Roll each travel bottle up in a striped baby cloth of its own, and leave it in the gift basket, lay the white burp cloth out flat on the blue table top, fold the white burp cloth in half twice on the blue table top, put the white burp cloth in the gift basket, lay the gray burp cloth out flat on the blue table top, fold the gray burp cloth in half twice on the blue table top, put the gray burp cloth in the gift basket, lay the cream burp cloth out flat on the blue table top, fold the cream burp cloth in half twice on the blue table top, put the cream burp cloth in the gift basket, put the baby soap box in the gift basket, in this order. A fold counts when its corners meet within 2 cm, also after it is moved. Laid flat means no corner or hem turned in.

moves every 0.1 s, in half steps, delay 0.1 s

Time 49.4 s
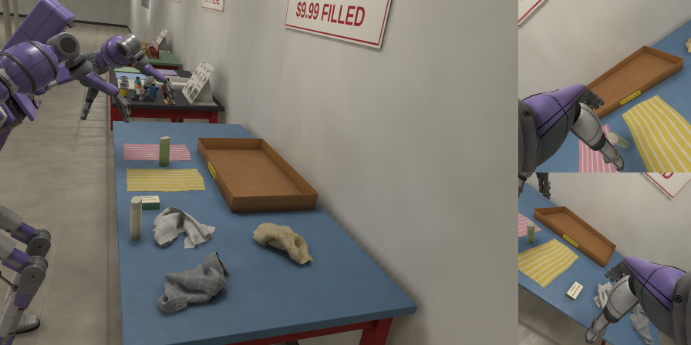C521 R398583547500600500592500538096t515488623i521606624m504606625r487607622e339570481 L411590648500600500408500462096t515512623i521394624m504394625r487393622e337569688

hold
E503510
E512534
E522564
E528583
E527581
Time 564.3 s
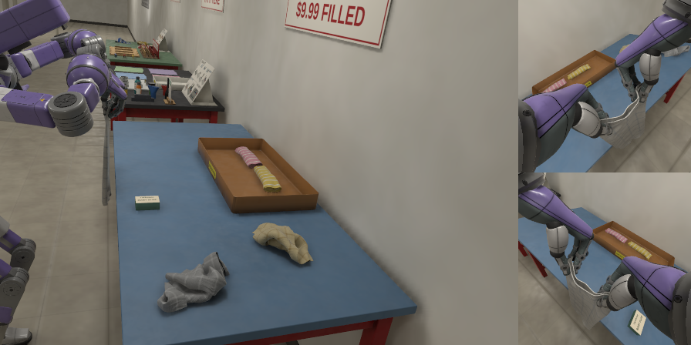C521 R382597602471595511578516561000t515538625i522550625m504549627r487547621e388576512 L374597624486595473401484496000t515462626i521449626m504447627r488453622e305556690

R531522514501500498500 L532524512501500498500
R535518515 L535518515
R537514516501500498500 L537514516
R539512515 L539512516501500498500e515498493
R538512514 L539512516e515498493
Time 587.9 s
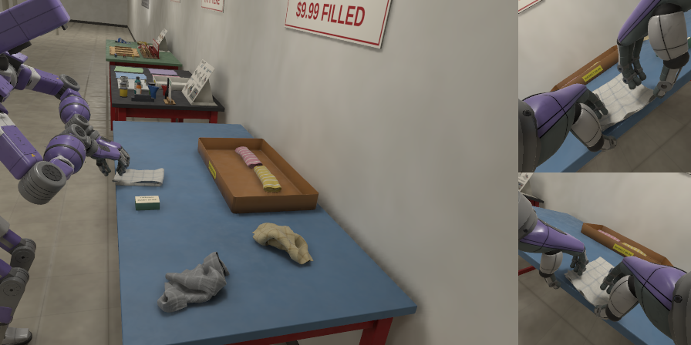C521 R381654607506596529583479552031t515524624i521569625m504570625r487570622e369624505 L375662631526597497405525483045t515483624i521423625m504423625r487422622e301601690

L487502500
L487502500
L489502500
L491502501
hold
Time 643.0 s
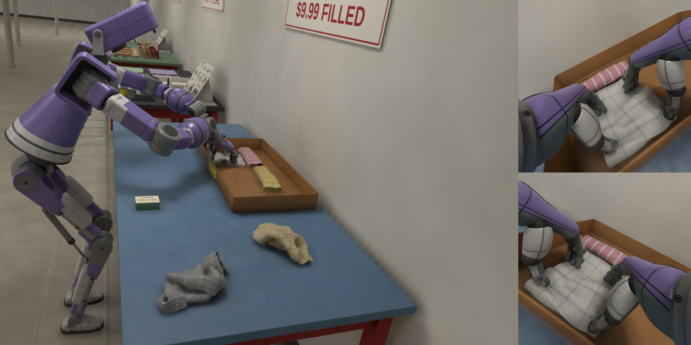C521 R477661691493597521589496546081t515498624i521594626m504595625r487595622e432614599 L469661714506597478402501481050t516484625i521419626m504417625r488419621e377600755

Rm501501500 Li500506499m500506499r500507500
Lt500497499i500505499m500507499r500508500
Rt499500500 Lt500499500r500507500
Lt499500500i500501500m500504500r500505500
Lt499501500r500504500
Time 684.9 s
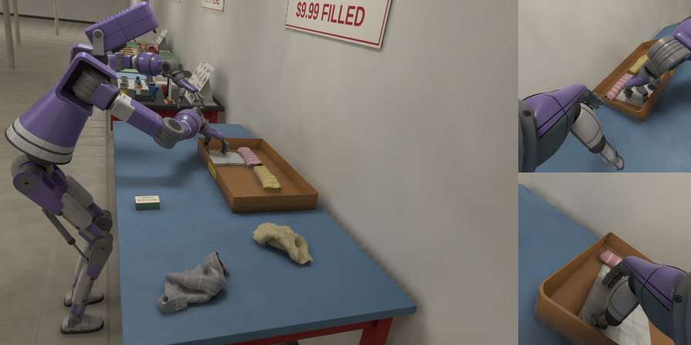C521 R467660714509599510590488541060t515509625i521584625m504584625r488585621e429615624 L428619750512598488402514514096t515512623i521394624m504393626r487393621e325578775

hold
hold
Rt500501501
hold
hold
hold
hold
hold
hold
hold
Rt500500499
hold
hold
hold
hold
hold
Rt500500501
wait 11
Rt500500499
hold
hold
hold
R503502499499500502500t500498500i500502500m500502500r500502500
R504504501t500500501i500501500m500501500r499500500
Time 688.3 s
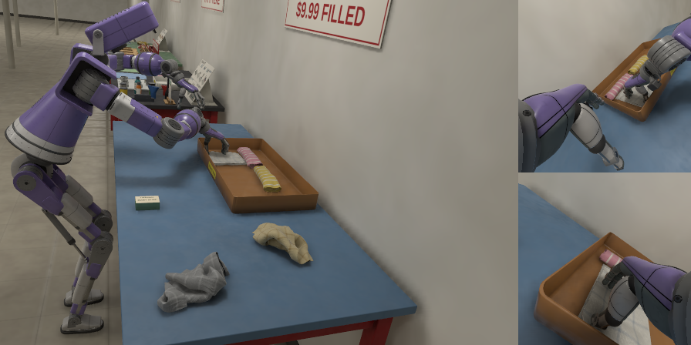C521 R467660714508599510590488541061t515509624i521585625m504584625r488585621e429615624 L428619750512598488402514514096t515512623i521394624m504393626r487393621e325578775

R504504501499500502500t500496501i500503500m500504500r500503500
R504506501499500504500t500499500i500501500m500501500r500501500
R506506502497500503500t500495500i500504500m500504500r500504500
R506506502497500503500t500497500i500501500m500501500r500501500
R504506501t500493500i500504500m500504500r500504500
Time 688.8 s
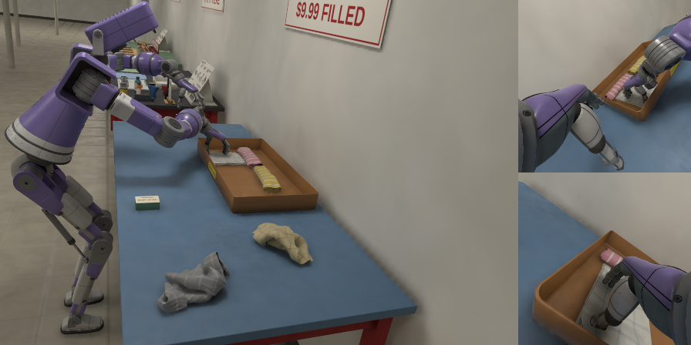C521 R468660715506600508591491541068t515505624i521588626m504588625r487588622e429614626 L428619750512598488402514514096t515512623i521394624m504393626r487393621e325578775

R504506501499500502500t500496500i500501500m500501500r500501500
R504506501499500504500t500492500i500504500m500504500r500505500
R504506501t500495500i500501500m500501500r500501500
R504506501499500502500t500492499i500505500m500505500r500505500
R506506502499500502500t500495499i500502500m500502500r500502500
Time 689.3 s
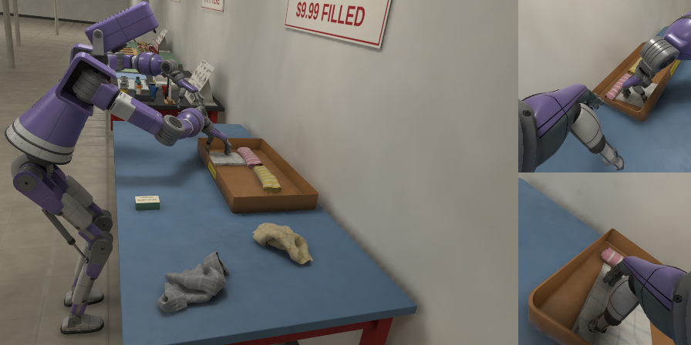C521 R469661715503600507591495541077t515499625i521591626m504592625r487592622e429613627 L428619750512598488402514514096t515512623i521394624m504393626r487393621e325578775

R504506501499500504500t500494499i500503500m500503500r500503500
R502506501
R503506499497500501500i500502500m500502500r500502500
R501506498497500501500
R500506500t500499500
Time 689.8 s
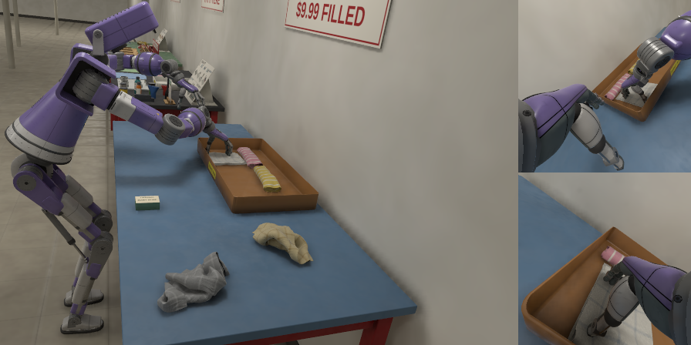C521 R470661716500600506591498541086t515494624i521595626m504595625r487596622e429613629 L428619750512598488402514514096t515512623i521394624m504393626r487393621e325578775

Rt500500501
R500506500500500500500t500501500
Rt500502500
Rt500506501i500498500m500498500r500495500
Rt500514502i500494500m500495500r500493500
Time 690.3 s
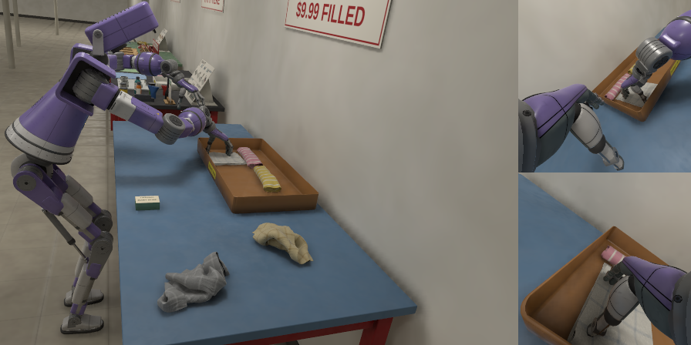C521 R470661716499600505591498541086t515495624i521595626m504595625r487596622e429613629 L428619750512598488402514514096t515512623i521394624m504393626r487393621e325578775

Rt500515502i500493501
R501506498t500510501i500496500r500497500
Rt500505500r500497500
Rt500501500
Rm500499500r500497500
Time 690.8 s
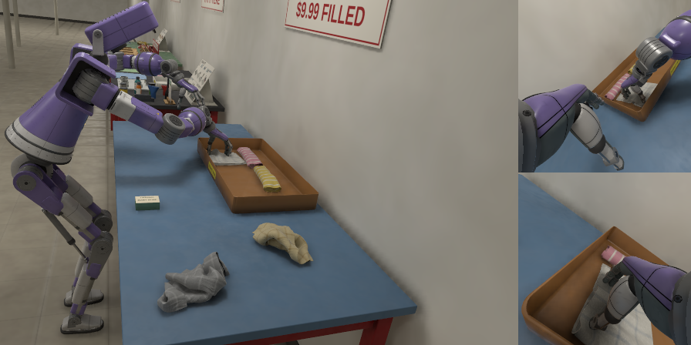C521 R470661716499600506591499541072t515503625i521590626m504590625r487587622e429613629 L428619750512598488402514514096t515512623i521394624m504393626r487393621e325578775

hold
Rt500500499i500501500
hold
Rr500499500
Rt500501500i500499500m500498500r500498500
hold
Rr500498500
Rm500498500
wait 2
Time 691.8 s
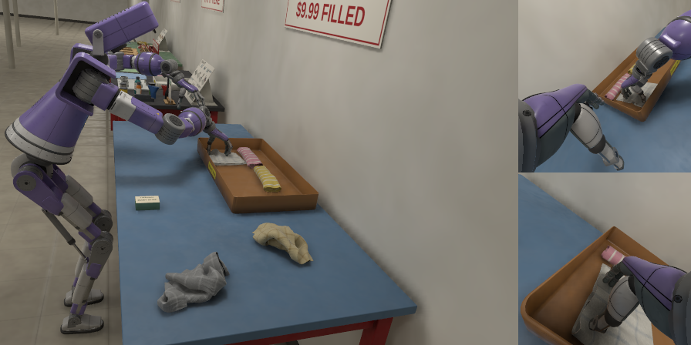C521 R470661716499600506591498541072t515502624i521589626m504588625r487583622e429613629 L428619750512598488402514514096t515512623i521394624m504393626r487393621e325578775

Ri500499500
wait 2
Rt500502500
Rt500501500r500501500
R502506501t500498500i500503500m500503500r500506500
R504506501499500502500i500504500m500505500r500509500
R504506501499498502500t500492501i500510500m500511501r500514500
R504506501t500498501i500504500m500505501r500507500
R504508501498498499500t500494500i500507500m500509500r500508500
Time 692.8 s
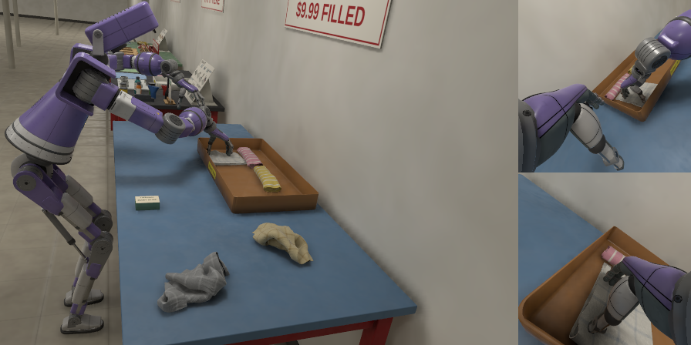C521 R471661716498600505591499542085t515497625i521597626m504596626r487597622e429612630 L428619750512598488402514514096t515512623i521394624m504393626r487393621e325578775

R504508501498498499500t500494498i500507499m500509499r500506500
R504508501500498500500t500493498i500508498m500510499
R502508501500498500500t500492498i500506498m500509499r500504500
R502506501500496500500t500493498
R502506501t500494498i500506498m500506500r500502500
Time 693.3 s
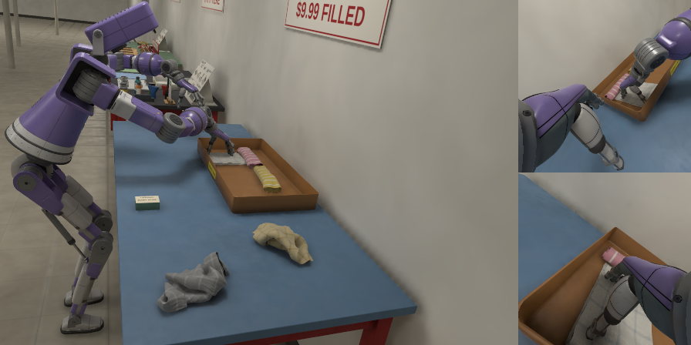C521 R471661717499600505590499544096t515490623i521605624m504607625r487604622e429612630 L428619750512598488402514514096t515512623i521394624m504393626r487393621e325578775

R504506501
R501504503500498500500t500495498i500503499m501504500r500502500
R501506503500496500500i500499500
Rt500497498i500498501m501503500
R502506501t500499499i500497501
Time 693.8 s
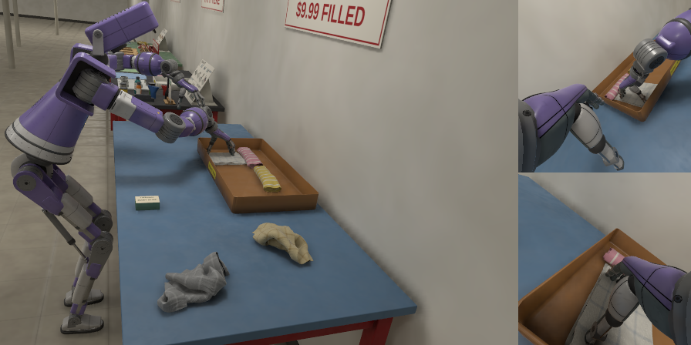C521 R472662717499600505589498546096t515486622i521608623m504608625r487607622e429612630 L428619750512598488402514514096t515512623i521394624m504393626r487393621e325578775

Rt502500500m500502500
Rt503501501m500501500
Rt503502501
Rt503503501m500501500
Rt502504500
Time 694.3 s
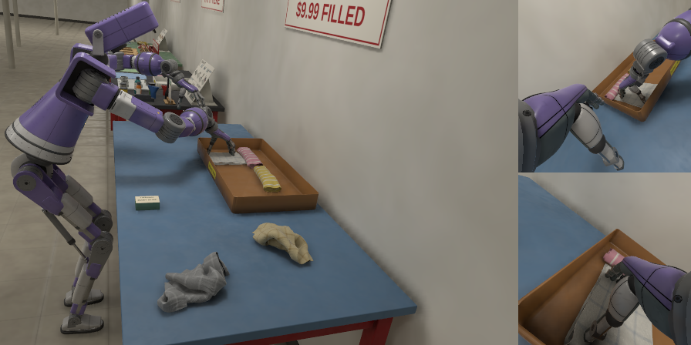C521 R472662717499600505589498546096t518488622i521606624m504608625r487607622e429612630 L428619750512598488402514514096t515512623i521394624m504393626r487393621e325578775

Rt500504500m499500500
R501502498t501503500m500499500
R501496498
R501488498
R500484500t498498501m500499500
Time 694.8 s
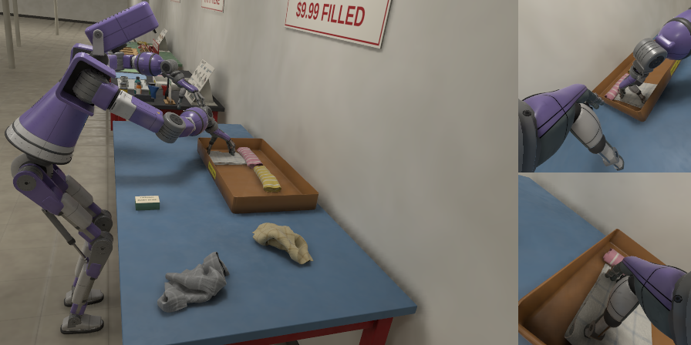C521 R472661717499600505589499546096t520492622i521606624m504608625r487607622e429611630 L428619750512598488402514514096t515512623i521394624m504393626r487393621e325578775

R499476497t496497501m500499500
R495464490t496497500
R495456485503502499500
R493454485
R493456485503502499500
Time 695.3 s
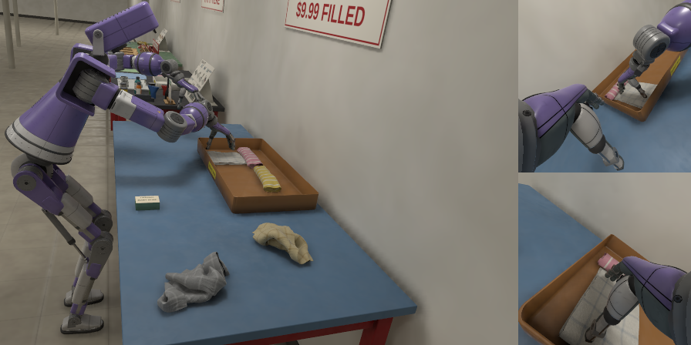C521 R471651715499600506589498545096t515488623i521606624m504607625r487607622e432609626 L428619750512598488402514514096t515512623i521394624m504393626r487393621e325578775

R493456485503502499500
R496470488
R498486495
hold
hold
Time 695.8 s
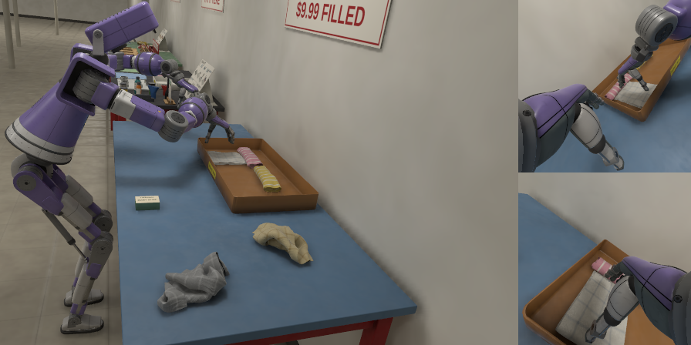C521 R470645712500600507590497544096t515488623i521606624m504607625r487607622e433608624 L428619750512598488402514514096t515512623i521394624m504393626r487393621e325578775

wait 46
R502496488503496499500e506494483
R505490476503494499500
R510484461503490497500
R512480451505486498500
R517476438506482496500
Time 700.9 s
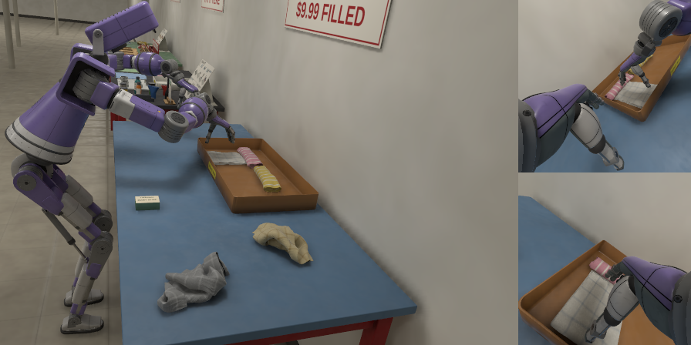C521 R471642707501600509587494549096t515488623i521606624m504607625r487607622e435607614 L428619750512598488402514514096t515512623i521394624m504393626r487393621e325578775

R519474428506480496500
R521478422508480495500
R521482420508480495500
R522486419507480494500e490486407
R523490423507480492500e486482412
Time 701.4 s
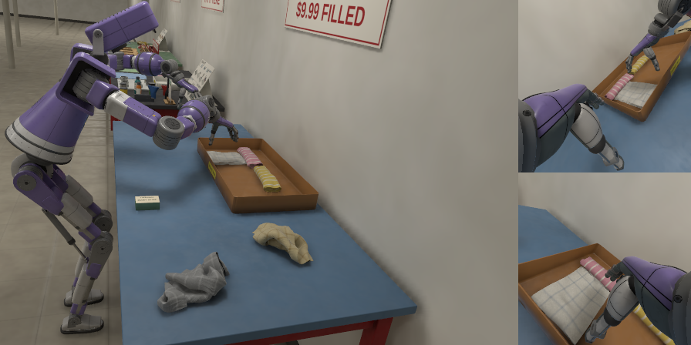C521 R477636685504598517575485565096t515488623i521606624m504607625r487607622e434605590 L428619750512598488402514514096t515512623i521394624m504393626r487393621e325578775

R523492421507480492500
R524494419508480490500
R523494421508482490500
R523496423507484488500
R524496419507482486500
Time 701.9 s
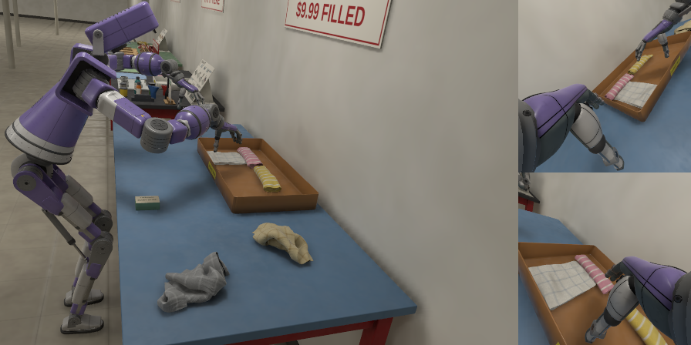C521 R484634665511596525561474575096t515488623i521606624m504607625r487607622e427601569 L428619750512598488402514514096t515512623i521394624m504393626r487393621e325578775

R521500422507482488500
R522498429505486487500
R519500439505488487500
R512500456504490491500
R510500467502494494500
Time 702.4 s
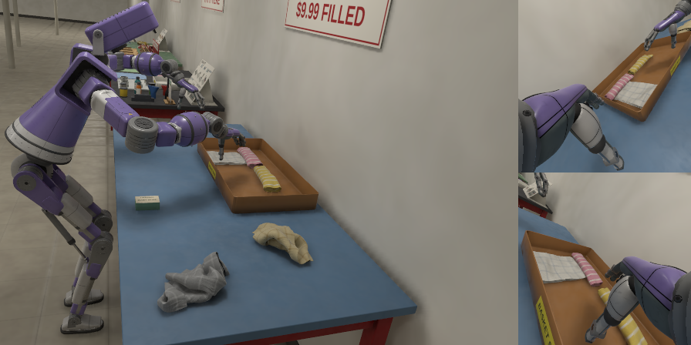C521 R488634649517593531548464580096t515488623i521606624m504607625r487607622e420598558 L428619750512598488402514514096t515512623i521394624m504393626r487393621e325578775

R506500485
R502502494
hold
hold
hold
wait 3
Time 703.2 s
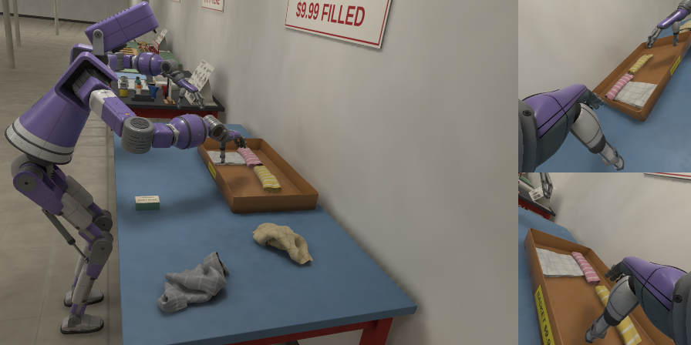C521 R489634646518593532546463581096t515488623i521606624m504607625r487607622e419598557 L428619750512598488402514514096t515512623i521394624m504393626r487393621e325578775

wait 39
R496494500499504502500t500502501i500498501m500497500r500497500 L501500498500498500500t500499501i500501501m500502500r500502500
R487490500499508504500t500503501i500497501m500496500 L502498494t500497501i500503501m500504500r500503500
R478484500496512505500 L502498490500496500500m500503500
R474480501495516507500t500504501i500496501m500497500r500499500e495476485 L500496487500494500500t500498501i500504501r500503500
R468472501494522511500t500505501r500497500 L501496485500494500500t500497501i500502501r500504500
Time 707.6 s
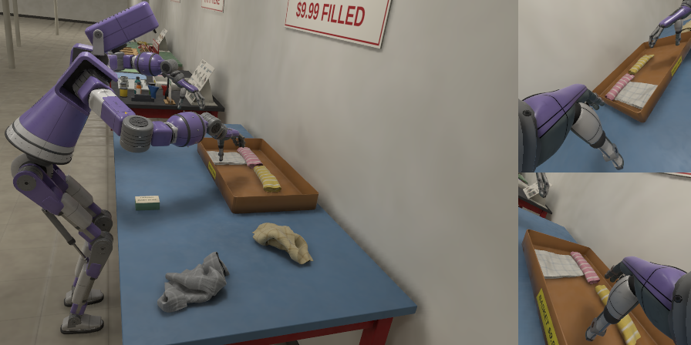C521 R486631646518594529552466578096t515491624i521602625m504603625r487604622e418595555 L428618749513598488402514511096t515510624i521397625m504397626r487396621e326578775

R463468501494526511500t500510502i500495501m500497500r500494500 L503496482500494500500t500493502i500504501m500501500r500506500
R463466501493526512500t500504500i500496500m500495500r500497500 L503496482500492500500t500498500i500502500m500502500r500502500
R463468501493526512500t500503500i500498500m500498500r500495500 L503494482500492500500t500497500i500504500m500504500r500505500
R461468500493526512500t500498499i500501499m500498500r500499500 L503494482500492500500i500503499m500504500
R461468500493528512500t500503499i500497499m500494500r500496500 L503496482500494500500t500497500i500503500m500504500r500506500
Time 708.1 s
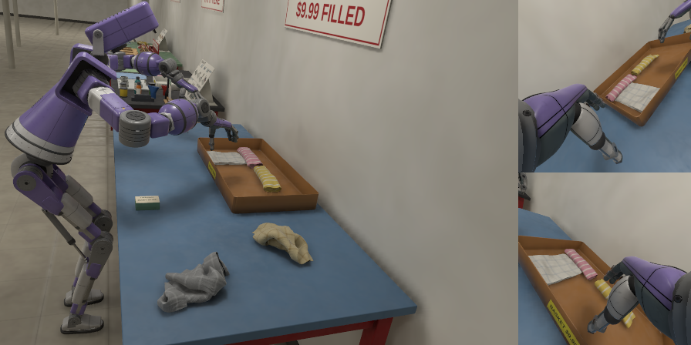C521 R475623646513597519574477564085t515498625i521597626m504598625r487597622e418591553 L429617744513598489401514504087t515504625i521404626m504400625r487404621e328578775

R468470501494524511500i500496500r500496500 L503496482500494500500t500497500i500504500m500505500
R472474500495520509500t500504500i500495500m500495500 L502496484500494500500t500497500i500505500m500505500r500503500
R478482500497514507500t500505500i500496500r500496500 L502498490t500497500m500505500
R485488501498510506500t500511500i500493500m500497500 L500500494500498500500t500497500m500504500
R491494501t499500500i500499500m500499500
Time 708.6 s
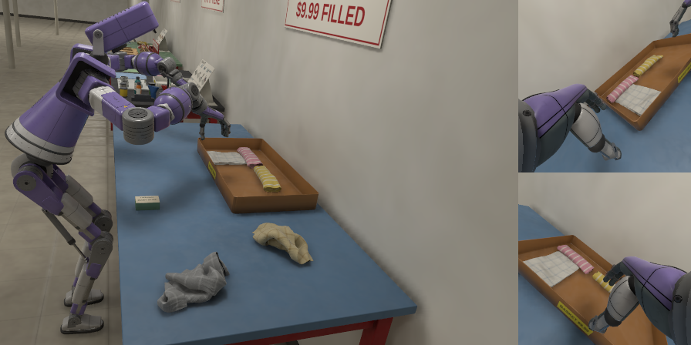C521 R469617645509599514584485551072t515504624i521591625m504592625r487592622e421590556 L429616741514598490401514500076t515499625i521409626m504407625r488408621e329578776

L501500498t500497500i500503500m500501500
R500500500500500500500t500495500 Lt500501500i500500499m500501500
Lt500499500i500501500
Lt500500499i500498500
Lt500497500i500502501m500501500 B499499500
Lt499500500i500499500m500500499 B499497500
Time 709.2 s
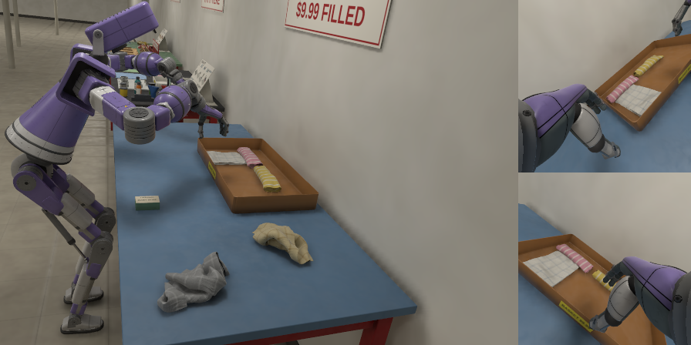C521 R468616645509599513585486550072t515503624i521590625m504591625r487591622e421590556 L429616740514598490401514500072t516497625i521410625m504409625r488408621e330578775

Lm500500499 B499495500
Lt500501500m500499500 B498493500
B497491500
B497489500
B497487500
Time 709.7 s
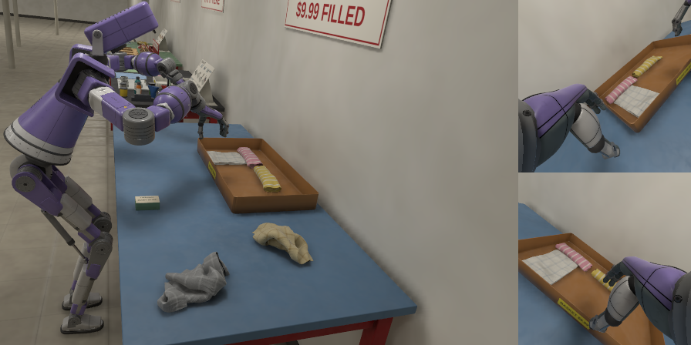C521 R468616642509599513585486550073t515503624i521590625m504591625r487591622e421590552 L429616737514598490401514500073t515497625i521409625m504409625r488408621e330578771

B496485500
B495483500
B495482500
B494480500
B494478500
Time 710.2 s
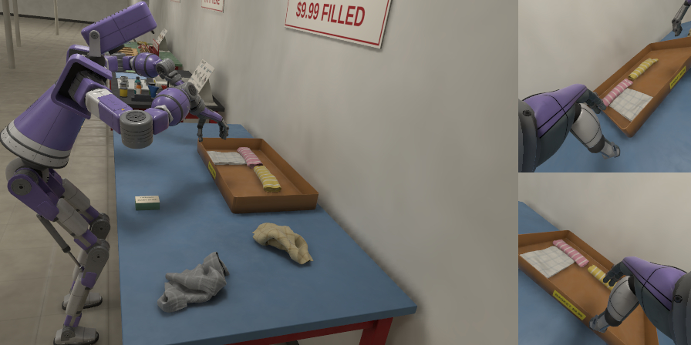C521 R469616633509599513585486550073t515503624i521590625m504591625r487591622e422590542 L430616728514598490401514500073t515497625i521409625m504409625r488408621e331578762

B493476500
B493474500
B492472499
B492471499
B492470500
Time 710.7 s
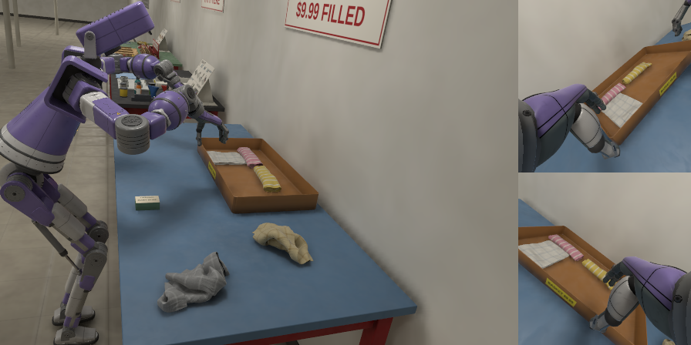C521 R470616619509599513585486550073t515503624i521590625m504591625r487591622e423590528 L432616714514598490401514500073t515497625i521409625m504409625r488408621e332578748

B491469500
B491468500
B491466500
B490464500
B490464500
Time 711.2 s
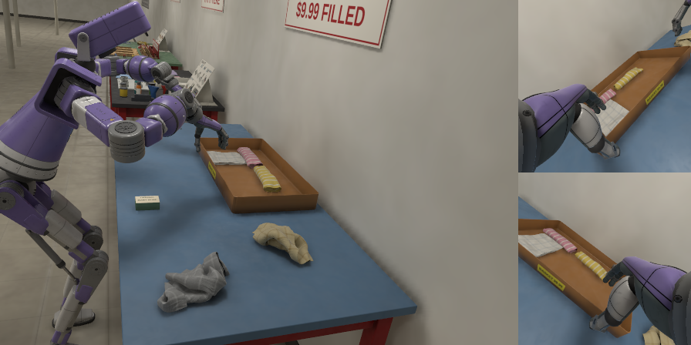C521 R472616601509599513585486550073t515503624i521590625m504591625r487591622e425590510 L433616696514598489401514500073t515497625i521409625m504409625r488408621e334578729

B490463500
B489462500
B489461499
B489460499
B489459500
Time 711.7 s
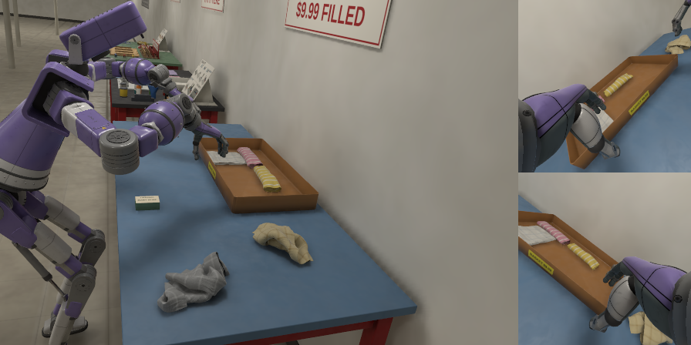C521 R474616578509599513585486550073t515503624i521590625m504591625r487591622e427590489 L435616673514598489401514500073t515497625i521409625m504409625r488408621e336578708

B488459500
B488459500
B488458500
B489458500
B489458500
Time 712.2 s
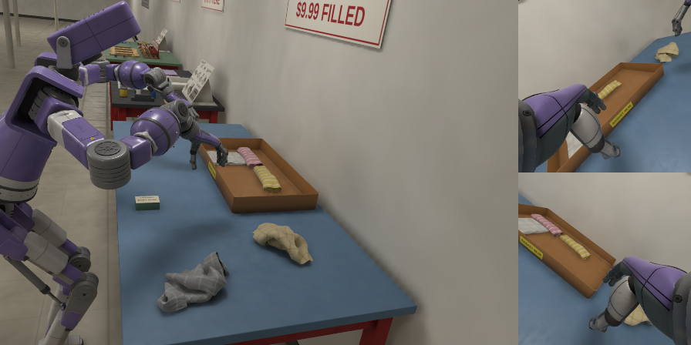C521 R476616555509599513585486550073t515503624i521590625m504591625r487591622e428590466 L437616650514598490401514500073t515497625i521409625m504409625r488408621e338578686

B488458500
B488458500
B488458499
B488458499
B489459500
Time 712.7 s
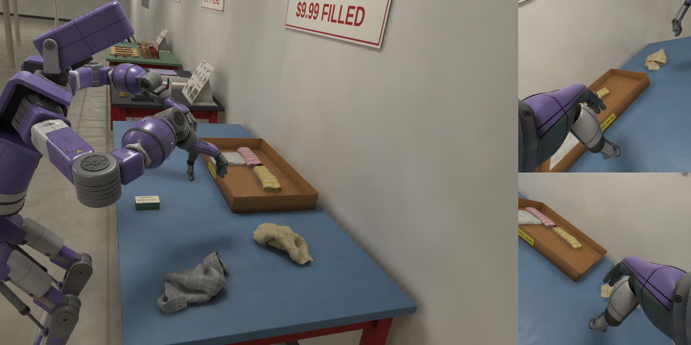C521 R477616534509599513585486550073t515503624i521590625m504591625r487591622e430590443 L439616629514598489401514500073t515497625i521409625m504409625r488408621e340578663

B489459500
B489459500
B489461500
B489462500
B489462500
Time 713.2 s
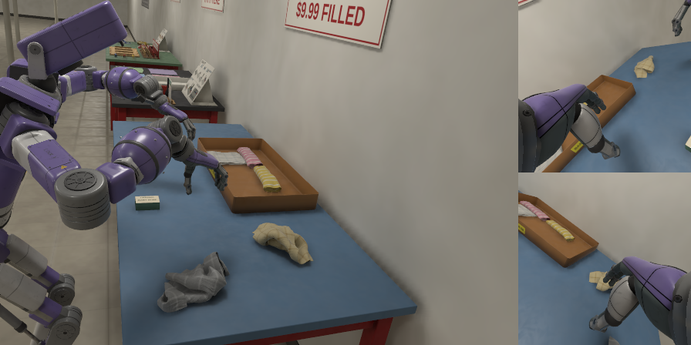C521 R479616512509599513585486550073t515503624i521590625m504591625r487591622e432590421 L441616607514598490401514500073t515497625i521409625m504409625r488408621e342578641

B490463500
B490463500
B490465499
B490467499
B491467500
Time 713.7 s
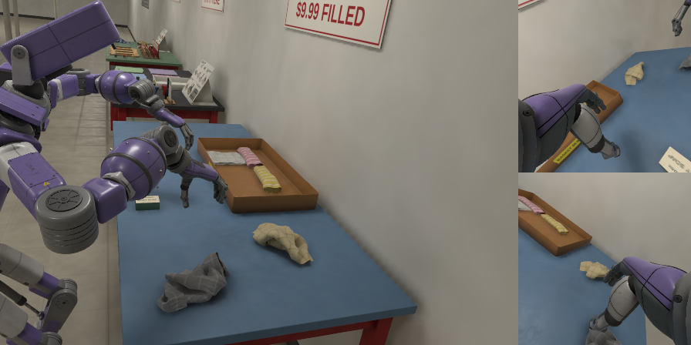C521 R481617492509599513586486550073t515503624i521590625m504591625r487591622e434590401 L443616587514599490401514500073t515497625i521409625m504409625r488408621e343578621

B492469500
B492470500
B492471500
B492473500
B493475500
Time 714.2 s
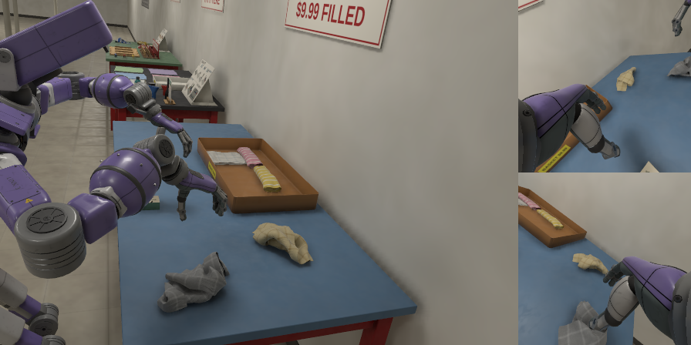C521 R482616476509599513586486550073t515503624i521590625m504591625r487591622e435590385 L444616571514598490401514500073t515497625i521409625m504409625r488408621e345578605

B493477500
B494478500
B495480500
B495482500
B495484500
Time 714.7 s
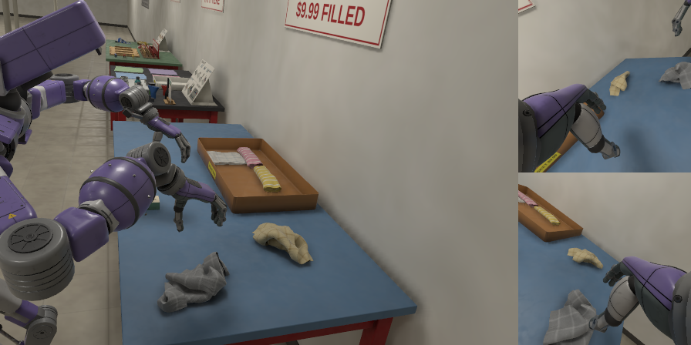C521 R483616464509599513586486550073t515503624i521590625m504591625r487591622e436590374 L445616559514598490401514500073t515497625i521409625m504409625r488408621e346578594

B496486500
B497487500
B497489499
B497491499
B498494500
